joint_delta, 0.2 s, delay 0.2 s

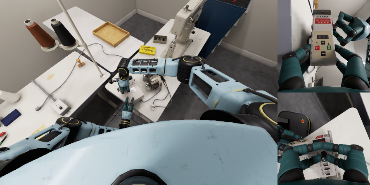R joints 63 12 -92 75 72 -66 53, 456 32 99, -2 19 -98, 98 19 2, 0, tips 19 -7 104, 19 4 102, -19 12 108, -19 -11 107. L joints 32 13 -125 71 -69 -88 -47, 365 -4 68, 92 -38 6, -6 -1 100, 49, tips 19 30 131, 19 -35 131, -19 -35 131, -19 30 131. Torso joints 798. Base. Head -12 65. Camera 115 -13 715, 42 -9 -90, -21 -98 0

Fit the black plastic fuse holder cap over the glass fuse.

R493510503524449515747507t500496502i500506504m500497498r500502498 L497496500490493493505485t500480494i499537487m499536489r499468487 B500500500
